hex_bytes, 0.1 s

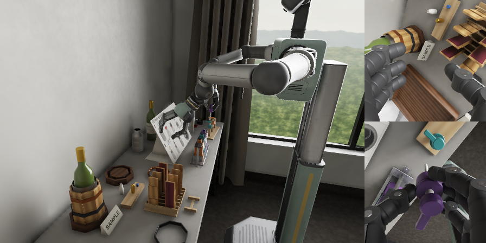R 219 503 1591, 0 100 0, 90 0 43, 28, tips 0 -19 144, 23 12 144, 0 27 147, -23 12 144. L -47 400 917, -62 79 -3, 78 61 11, 48, tips 0 34 145, 23 -32 147, 0 -32 147, -23 -32 147. Base. Camera 1533, 1 36 93, 100 -3 0

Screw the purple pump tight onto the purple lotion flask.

7536F3803805810564E508008008008008008008008008008008008007FC7FE8048008008009F6800800800800800800800800800800800800800800800
